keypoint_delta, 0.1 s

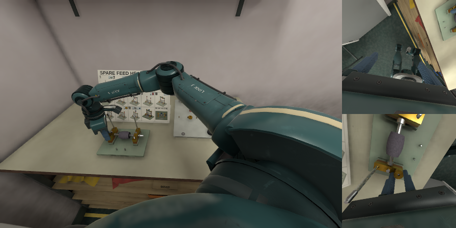R -294 414 340, 0 100 -1, 47 -1 -88, 23. L -316 167 1, 0 100 0, 74 0 67, 110. Base. Head -42 40. Camera 1331, 0 64 77, 100 0 0

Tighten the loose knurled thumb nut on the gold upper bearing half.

R500500500494500514506500486 E501500
